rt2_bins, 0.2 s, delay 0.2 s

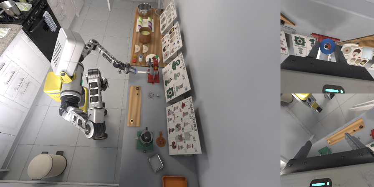R 260 -120 380, 0 1 -100, 50 87 1, 110. L 529 288 69, 85 -15 -50, 16 99 -1, 47. Base. Camera 436 -575 1161, 9 47 -88, 99 -14 3

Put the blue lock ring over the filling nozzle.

0 128 128 128 128 128 128 0 137 126 128 127 129 126 169 128 128 128
